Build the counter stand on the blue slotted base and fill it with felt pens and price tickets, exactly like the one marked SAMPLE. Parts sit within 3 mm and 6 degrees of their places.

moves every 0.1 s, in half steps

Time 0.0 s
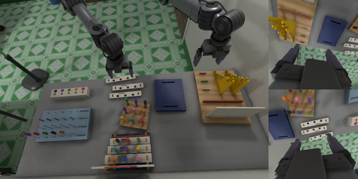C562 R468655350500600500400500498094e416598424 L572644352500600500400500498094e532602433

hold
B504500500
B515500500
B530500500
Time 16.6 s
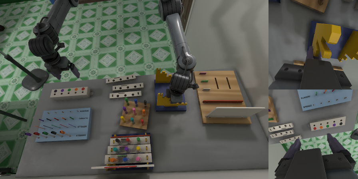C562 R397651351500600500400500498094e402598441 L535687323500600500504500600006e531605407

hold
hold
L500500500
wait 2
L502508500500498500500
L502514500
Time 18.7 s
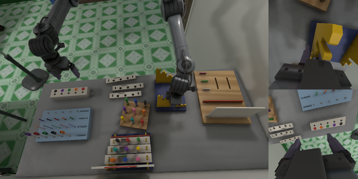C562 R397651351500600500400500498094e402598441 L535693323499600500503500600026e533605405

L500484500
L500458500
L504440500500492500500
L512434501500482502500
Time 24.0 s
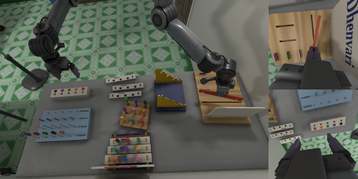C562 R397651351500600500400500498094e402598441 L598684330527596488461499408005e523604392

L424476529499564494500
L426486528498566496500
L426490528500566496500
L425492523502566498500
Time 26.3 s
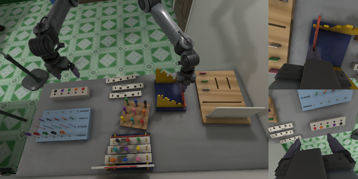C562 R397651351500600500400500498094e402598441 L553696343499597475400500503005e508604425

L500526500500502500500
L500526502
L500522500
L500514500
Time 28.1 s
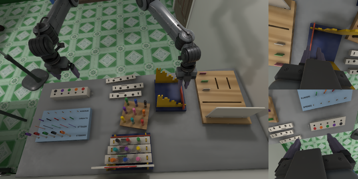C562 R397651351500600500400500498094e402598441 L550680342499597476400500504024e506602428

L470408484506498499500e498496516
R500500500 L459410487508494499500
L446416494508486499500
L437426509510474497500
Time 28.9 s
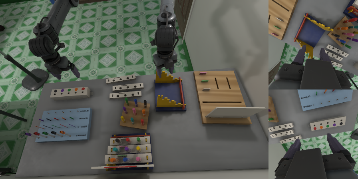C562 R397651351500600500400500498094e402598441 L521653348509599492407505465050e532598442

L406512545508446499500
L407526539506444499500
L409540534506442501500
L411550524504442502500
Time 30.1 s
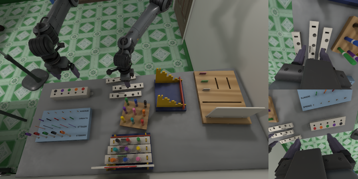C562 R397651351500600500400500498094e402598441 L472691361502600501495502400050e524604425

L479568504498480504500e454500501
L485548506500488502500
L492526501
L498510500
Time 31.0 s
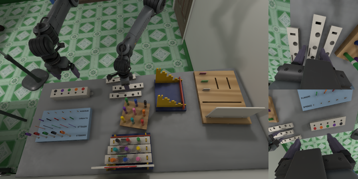C562 R397651351500600500400500498094e402598441 L469703362500600500505500400050e516604424

L502532500
L500534500
L500526498500500500460
L502514498500498500460
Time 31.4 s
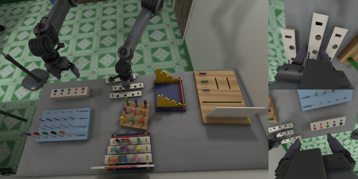C562 R397651351500600500400500498094e402598441 L469710362500600500506500400050e513604422

L500504500500500500460
hold
L500500502500500500500
L500500502500500500462
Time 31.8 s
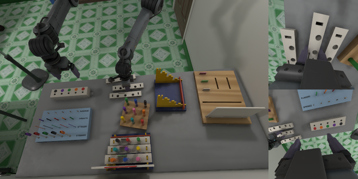C562 R397651351500600500400500498094e402598441 L469710362500600500506500400036e513604422

L500496500
L500478500
L504456500
L520432498502506498500
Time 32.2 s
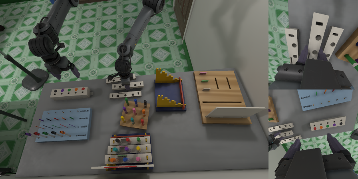C562 R397651351500600500400500498094e402598441 L470703362500600500505500400036e515604425

L539416494502514496500
L551410492502526496500
L555408490502538498500
L560410487502546496500
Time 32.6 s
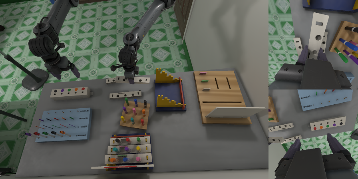C562 R397651351500600500400500498094e402598441 L481683360502600501482501402036e529603428

L566414486504552496500
L576422485504558496500
L584432486504562496500
L591444482504564498500
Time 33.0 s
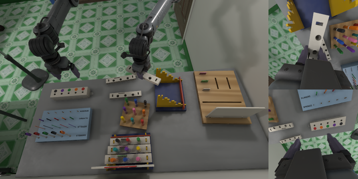C562 R397651351500600500400500498094e402598441 L498666357505600502440504420036e539600433

L595454481504564500500
L597464479502564500500e441496535
L601472478502564500500e427500518
L602486476502560502500
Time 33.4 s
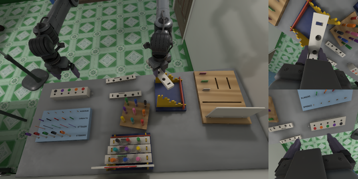C562 R397651351500600500400500498094e402598441 L520658352504600502409505458036e526599441

L594504475502554502500
L584534474500548502500
L578558471500544504500
L568574474498538504500
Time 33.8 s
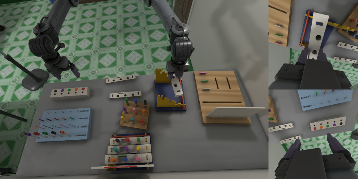C562 R397651351500600500400500498094e402598441 L539668347501600502400501493036e514602433

L557584476498530504500
L544588485498516502500
L527582489
L513564495
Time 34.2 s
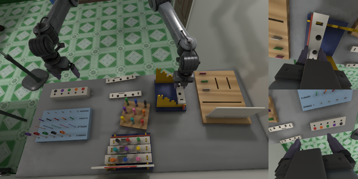C562 R397651351500600500400500498094e402598441 L547686344500600501400500503036e521604426

L504542496
L500520498
L500506500500500502500
hold
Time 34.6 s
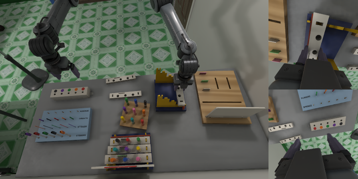C562 R397651351500600500400500498094e402598441 L548690344500600500400500503036e523604424

L500500500500500500500
hold
hold
hold
L496504504
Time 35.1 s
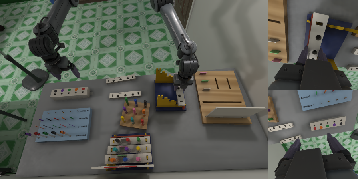C562 R397651351500600500400500498094e402598441 L547690344500600500400500503036e523604424

L491508507502502500500
L493510505
L498510500500500500500
L501506492
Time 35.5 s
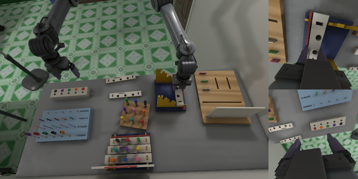C562 R397651351500600500400500498094e402598441 L546692344500600501400500504036e524604424

L499504488
L500504486
L499504490
L500504496
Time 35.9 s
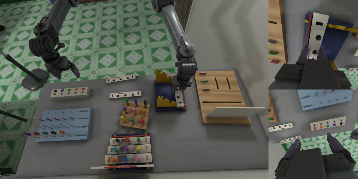C562 R397651351500600500400500498094e402598441 L546693343500600501400500504036e525605422

L500510502
L499516506
L499518506
L500512504
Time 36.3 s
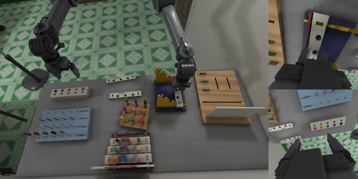C562 R397651351500600500400500498094e402598441 L546697344500600501400500504036e525604423

L500504500
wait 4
L500500500500500500518
hold
hold
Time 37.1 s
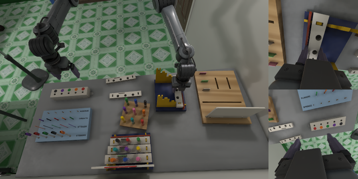C562 R397651351500600500400500498094e402598441 L546697344500600501400500504036e526604422

hold
hold
hold
L498484502
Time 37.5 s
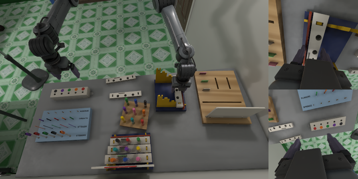C562 R397651351500600500400500498094e402598441 L546697344500600501400500504054e526604422

L498456502
L489430507500498500500
L476414513502496500500
L461410520502486498500
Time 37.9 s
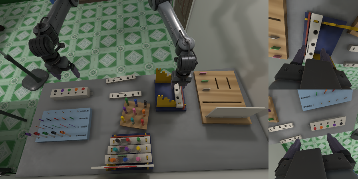C562 R397651351500600500400500498094e402598441 L544685345500600501400500503054e519604427

L449412520502474496500
L435422521504464496500
L423432517504454498500
L413444518502448496500
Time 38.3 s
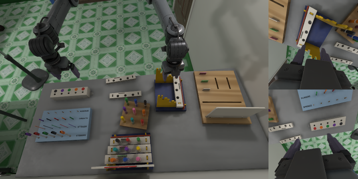C562 R397651351500600500400500498094e402598441 L530665349502600503403502476054e516601437

L405460521502442496500
L403478523502440496500
L397496520500438498500
L398514514498436498500
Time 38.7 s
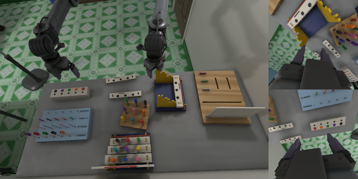C562 R397651351500600500400500498094e402598441 L511659354503600505420506441054e530600439

L400530509498436498500
L407546501496436500500
L414560494496438500500
L421570489496444502500
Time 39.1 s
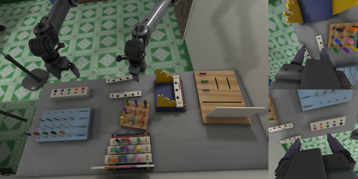C562 R397651351500600500400500498094e402598441 L488669355503600504463505407054e534602428

L425574483494448501500
L432580482496454502500
L440584481496462502500
L448584480496474504500e435506474
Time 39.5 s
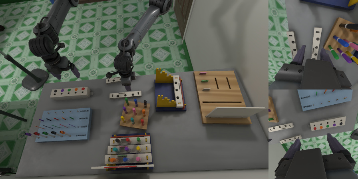C562 R397651351500600500400500498094e402598441 L472687351501600502498502400054e520605420

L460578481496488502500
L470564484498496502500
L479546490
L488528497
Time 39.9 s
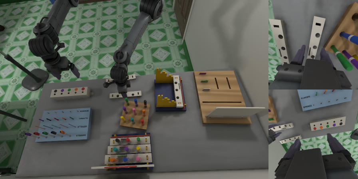C562 R397651351500600500400500498094e402598441 L465701348500600500504500400054e510605413

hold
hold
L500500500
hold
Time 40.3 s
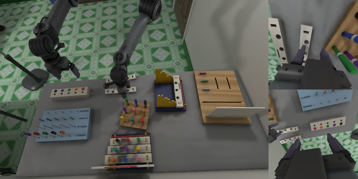C562 R397651351500600500400500498094e402598441 L465703348500600500504500400054e509605413

hold
hold
L484496516
L468494531498502500500
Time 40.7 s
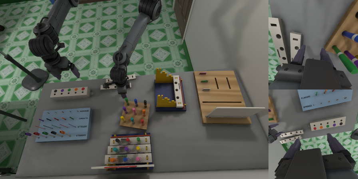C562 R397651351500600500400500498094e402598441 L463702349500600500504500400054e509605413

L468500533
L477506524
L489506511502500500500
hold
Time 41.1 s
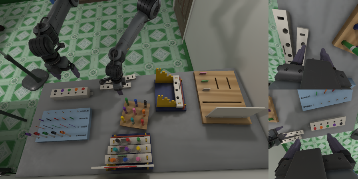C562 R397651351500600500400500498094e402598441 L458703354500600500503500400054e507605415

hold
hold
hold
L482494516500500498489
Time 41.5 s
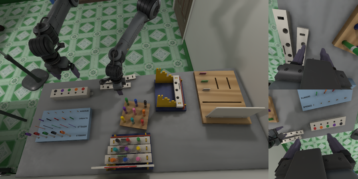C562 R397651351500600500400500498094e402598441 L458703354500600500503500400054e507605415

L466490532500500496500
L459494542
L461500540500502500500
L470504531500502502500
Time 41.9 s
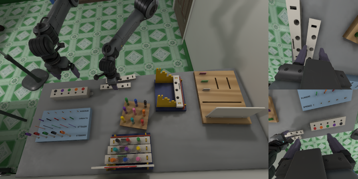C562 R397651351500600500400500498094e402598441 L449702363501600500502500400043e505604416

L480506520
L491506509500500502500
hold
L500500500
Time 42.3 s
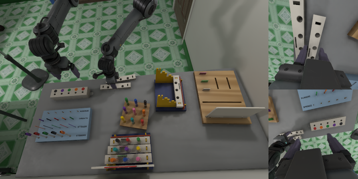C562 R397651351500600500400500498094e402598441 L447703365500600500502500400043e503604417

hold
hold
hold
L500516500
L500530500e492498485
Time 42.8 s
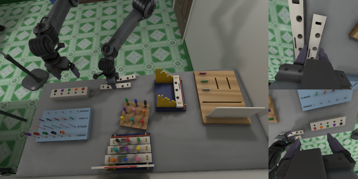C562 R397651351500600500400500498094e402598441 L447705365500600500502500400043e502604417

L500532500e494500481
L502526498500498500460e496500485
L500514500500498500460
L500504500500500500460
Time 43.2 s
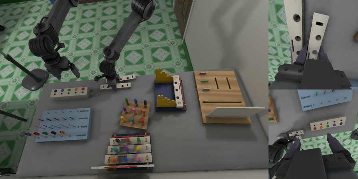C562 R397651351500600500400500498094e402598441 L447710365500600500503500400042e501604414

hold
L500500500500500500464
hold
L500496500
L500480500
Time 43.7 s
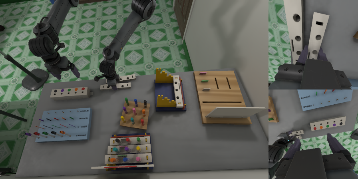C562 R397651351500600500400500498094e402598441 L447709365500600500502500400036e501604414

L502458500
L517436496500502500500
L535422494500504498500
L549416492500514496500
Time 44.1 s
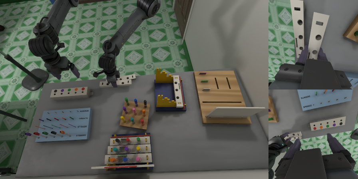C562 R397651351500600500400500498094e402598441 L449699364500600500501500400036e510605419

L555416490500526496500
L564420487502534496500
L572426488502542496500
L580436487502548496500
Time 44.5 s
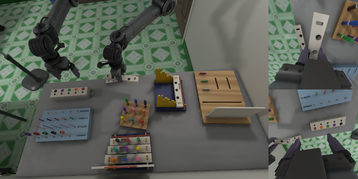C562 R397651351500600500400500498094e402598441 L462680362502600500480501402036e529605418

L588444484503554494500
L591450482504558496500
L591452482504558498500
L589452482504558498500
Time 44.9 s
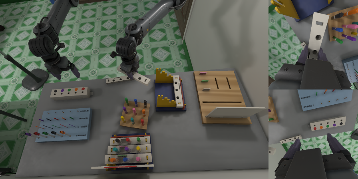C562 R397651351500600500400500498094e402598441 L484666358505600501437504422036e540602425

L589452480502560498500e500488552
L589458476502560500500e477490556
L591466476502558500500
L596476475502556502500
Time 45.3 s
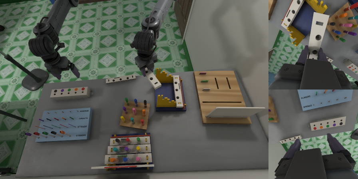C562 R397651351500600500400500498094e402598441 L504657353505600501409504458036e536599437

L598490475502552502500
L596512475502546502500
L590534472500540502500
L578554473500530504500
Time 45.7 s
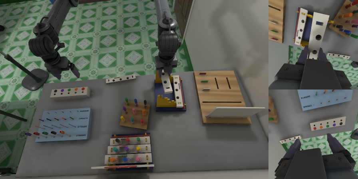C562 R397651351500600500400500498094e402598441 L526659348502600501400502493036e519601438

L563568475500522504500
L543574479498512502500
L526574485
L513560493
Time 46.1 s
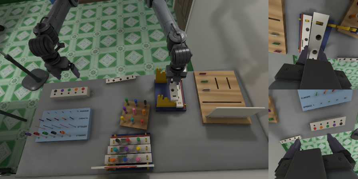C562 R397651351500600500400500498094e402598441 L536675344500600500400500504036e516603431

L504540496
L498518498
L498504498
hold
hold
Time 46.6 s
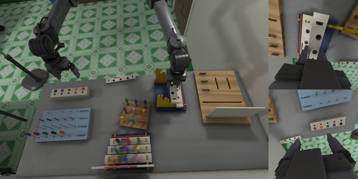C562 R397651351500600500400500498094e402598441 L537680344500600500400500504036e517603429

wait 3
L495506505
L491510509
L493512509
L498510502
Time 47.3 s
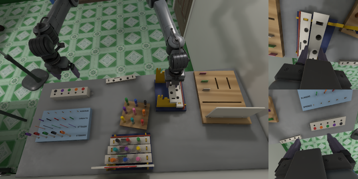C562 R397651351500600500400500498094e402598441 L535682345500600500400500504036e518603431

L501504494
L501504490
L501504490
L501504490
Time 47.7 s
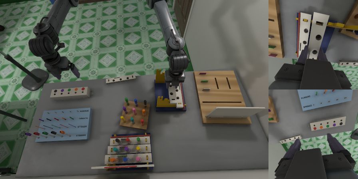C562 R397651351500600500400500498094e402598441 L535682344500600500400500504036e518603429

L499504490
L499504492
L500508498500500502500
L500512504
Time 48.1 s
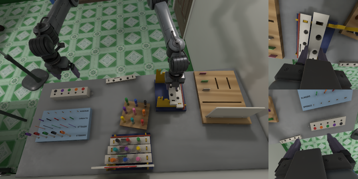C562 R397651351500600500400500498094e402598441 L536684343500600501400500504036e518604428

L499516508
L501518510
L499512506
L500504502
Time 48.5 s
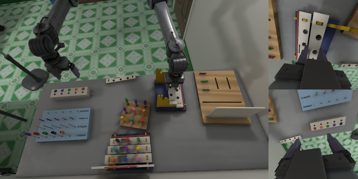C562 R397651351500600500400500498094e402598441 L536687344500600500400500504036e518603428

hold
hold
L500502502500500500518
hold
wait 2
